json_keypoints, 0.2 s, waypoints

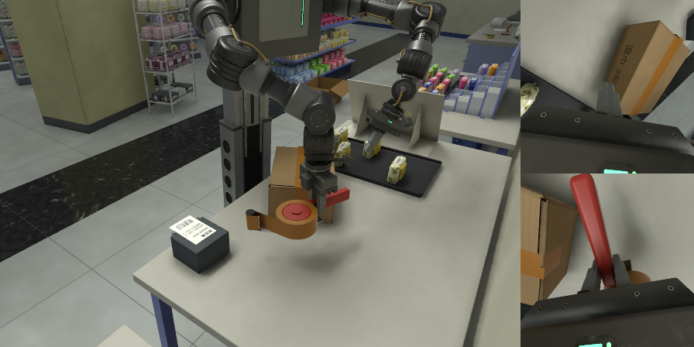R 576 -227 913, 2 7 -100, 99 -16 1, 22. L 495 77 978, -17 -39 -91, -51 -75 42, 0. Base. Camera 1155 -847 1494, -70 51 -49, 59 81 0
{"right": {"points": [573.0, -235.1, 1032.7, 555.0, -223.7, 912.8, 596.3, -230.4, 913.2]}, "left": {"points": [515.5, 123.6, 1086.6, 489.6, 69.5, 982.1, 499.9, 84.5, 973.7]}, "base": [0.0, 0.0, 0.000]}

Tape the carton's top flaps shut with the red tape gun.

{"right": {"points": [591.7, -248.8, 970.8, 582.6, -247.8, 850.7, 602.2, -251.6, 850.9]}, "left": {"points": [515.1, 123.8, 1086.7, 488.9, 69.3, 982.5, 499.8, 85.0, 973.7]}, "base": [0.1, 0.0, 0.000]}
